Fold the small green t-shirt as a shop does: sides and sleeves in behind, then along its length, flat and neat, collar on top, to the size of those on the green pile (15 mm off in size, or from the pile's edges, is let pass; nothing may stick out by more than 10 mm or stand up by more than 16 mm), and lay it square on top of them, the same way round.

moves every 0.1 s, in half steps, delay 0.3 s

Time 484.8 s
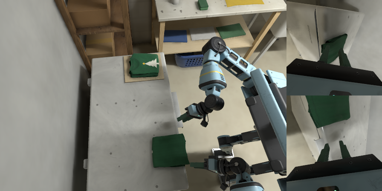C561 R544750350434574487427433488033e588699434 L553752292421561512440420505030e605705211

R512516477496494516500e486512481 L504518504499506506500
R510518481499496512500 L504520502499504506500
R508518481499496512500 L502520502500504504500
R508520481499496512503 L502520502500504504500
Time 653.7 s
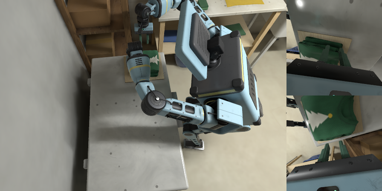C561 R494736480501599483400500497031e558697531 L483743429500600506400500497031e505699353

R513536504e512510512 L502524502504500501500
R509538503e510506508 L502522502
R506536501e508512509 L502522500
R506532501498500500497 L502520500
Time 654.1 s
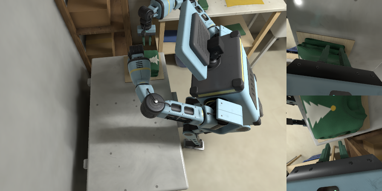C561 R498743483501599484400500497027e561701535 L485748429500600508400500497034e504702350

R504528501 L500516500502500500500
R502522500 L500512502502500500503
R499514494 L501508504
R500506490 L500506510
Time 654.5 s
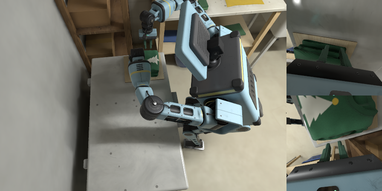C561 R500751484501599483400500497024e563703537 L485753429499600510400500497034e504704349

R500502488 L500502512
R500500486 L500500512
R501500484 L500500514
R502500486 L500500514
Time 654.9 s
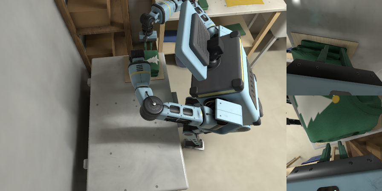C561 R500755482501599483400500497024e562705537 L485755430500599510400500497037e503706350

R500500488 L498500513
R500498490 L498500513500500500497
R501498492 L500500510
R499500492 L499500506
